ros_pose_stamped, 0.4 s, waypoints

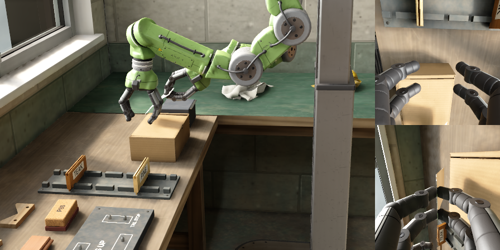R 404 27 182, 86 -1 -51, -51 0 -86, 0, tips 18 -6 145, 18 5 145, -18 5 146, -18 -6 145. L 449 225 167, 10 0 -99, 99 1 10, 50, tips 18 33 146, 18 -33 147, -18 -33 147, -18 32 146. Base. Camera -35 1810 745, 20 -92 -35, -98 -19 -5
right_pose: {position: {x: 0.4040, y: 0.0273, z: 0.1816}, orientation: {x: -0.611, y: 0.617, z: -0.353, w: 0.347}}
right_gripper: {position: 0.0000}
right_thumb: {thumb_x: 0.0183, thumb_y: -0.0060, thumb_z: 0.1453}
right_index: {index_x: 0.0184, index_y: 0.0052, index_z: 0.1452}
right_middle: {middle_x: -0.0184, middle_y: 0.0053, middle_z: 0.1457}
right_ring: {ring_x: -0.0184, ring_y: -0.0059, ring_z: 0.1455}
left_pose: {position: {x: 0.4495, y: 0.2248, z: 0.1670}, orientation: {x: 0.704, y: 0.709, z: 0.036, w: 0.037}}
left_gripper: {position: 0.0496}
left_thumb: {thumb_x: 0.0185, thumb_y: 0.0327, thumb_z: 0.1465}
left_index: {index_x: 0.0184, index_y: -0.0329, index_z: 0.1466}
left_middle: {middle_x: -0.0184, middle_y: -0.0326, middle_z: 0.1466}
left_ring: {ring_x: -0.0184, ring_y: 0.0324, ring_z: 0.1463}
base: {forward: 0.0000, left: 0.0000, turn_left: 0.000}

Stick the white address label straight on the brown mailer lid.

right_pose: {position: {x: 0.4105, y: 0.0732, z: 0.1771}, orientation: {x: -0.611, y: 0.615, z: -0.354, w: 0.351}}
right_thumb: {thumb_x: 0.0183, thumb_y: 0.0049, thumb_z: 0.1399}
right_index: {index_x: 0.0184, index_y: -0.0111, index_z: 0.1369}
right_middle: {middle_x: -0.0184, middle_y: -0.0120, middle_z: 0.1364}
right_ring: {ring_x: -0.0184, ring_y: 0.0113, ring_z: 0.1363}
left_pose: {position: {x: 0.4489, y: 0.2239, z: 0.1674}, orientation: {x: 0.704, y: 0.708, z: 0.036, w: 0.037}}
left_gripper: {position: 0.0485}
left_thumb: {thumb_x: 0.0185, thumb_y: 0.0332, thumb_z: 0.1466}
left_index: {index_x: 0.0184, index_y: -0.0327, index_z: 0.1466}
left_middle: {middle_x: -0.0184, middle_y: -0.0330, middle_z: 0.1466}
left_ring: {ring_x: -0.0184, ring_y: 0.0320, ring_z: 0.1463}
base: {forward: 0.0003, left: -0.0008, turn_left: -0.001}
